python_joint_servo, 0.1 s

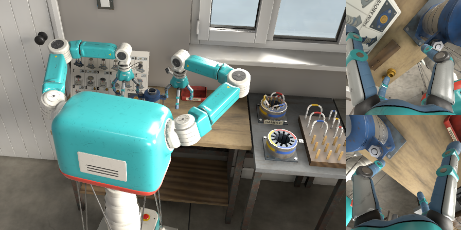R joints 96 56 -72 110 -78 89 -24, 430 -157 180, 1 2 -100, 16 -99 -1, 99, tips 0 -56 123, 95 0 109, 0 57 123, -95 0 109. L joints 99 47 -73 108 -77 90 1, 410 103 181, -1 0 -100, 15 -99 0, 98, tips 0 55 124, 96 0 109, 0 -56 123, -97 0 108. Torso joints 325. Camera -933 -469 1247, 74 18 -65, 25 -97 2
right.servo_j([1.674, 0.973, -1.262, 1.919, -1.362, 1.561, -0.423])
right.gripper.move(0.099)
right.move_thumb(0.000, -0.056, 0.123)
right.move_index(0.095, 0.000, 0.109)
right.move_middle(0.000, 0.057, 0.123)
right.move_ring(-0.095, 0.000, 0.109)
left.servo_j([1.730, 0.817, -1.274, 1.886, -1.340, 1.574, 0.017])
left.gripper.move(0.098)
left.move_thumb(0.000, 0.055, 0.124)
left.move_index(0.096, 0.000, 0.109)
left.move_middle(0.000, -0.056, 0.123)
left.move_ring(-0.097, 0.000, 0.108)
torso.move(0.325)

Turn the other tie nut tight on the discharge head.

right.servo_j([1.670, 0.951, -1.265, 1.836, -1.371, 1.572, -0.488])
right.gripper.move(0.101)
right.move_thumb(0.000, -0.057, 0.123)
right.move_index(0.097, 0.000, 0.108)
right.move_ring(-0.097, 0.000, 0.108)
left.servo_j([1.731, 0.834, -1.265, 1.963, -1.333, 1.567, 0.083])
left.gripper.move(0.101)
left.move_thumb(0.000, 0.057, 0.124)
left.move_ring(-0.096, 0.000, 0.108)
